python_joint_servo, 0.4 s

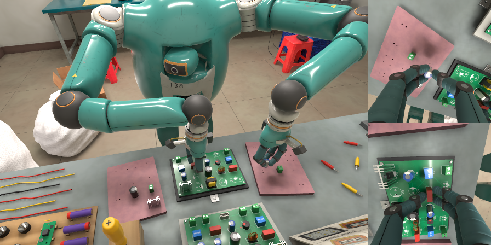R joints 81 36 -67 103 -101 93 81, 398 -36 41, -10 0 -100, -100 -2 10, 11, tips 0 -15 145, 12 14 147, -12 13 147. L joints 95 61 -86 108 -91 74 -4, 455 168 68, 0 0 -100, 33 -95 0, 3, tips 0 11 145, 12 -8 146, -12 -10 146. Torso joints 457. Base. Camera 808 -127 594, -73 11 -67, 19 98 -4
right.servo_j([1.418, 0.636, -1.177, 1.803, -1.756, 1.622, 1.409])
right.gripper.move(0.011)
right.move_thumb(0.000, -0.015, 0.145)
right.move_index(0.012, 0.014, 0.147)
right.move_middle(-0.012, 0.013, 0.147)
left.servo_j([1.659, 1.059, -1.502, 1.879, -1.585, 1.299, -0.063])
left.gripper.move(0.003)
left.move_thumb(0.000, 0.011, 0.145)
left.move_index(0.012, -0.008, 0.146)
left.move_middle(-0.012, -0.010, 0.146)
torso.move(0.457)
base.move(0.000, 0.000, 0.000)

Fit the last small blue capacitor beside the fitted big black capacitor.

right.servo_j([1.432, 0.643, -1.164, 1.812, -1.736, 1.637, 1.414])
right.gripper.move(0.018)
right.move_thumb(0.000, -0.018, 0.145)
right.move_index(0.012, 0.017, 0.147)
right.move_middle(-0.012, 0.017, 0.147)
left.servo_j([1.700, 1.078, -1.472, 1.894, -1.538, 1.344, -0.072])
left.gripper.move(0.000)
left.move_thumb(0.000, -0.004, 0.137)
left.move_index(0.012, 0.002, 0.141)
left.move_middle(-0.012, 0.003, 0.141)
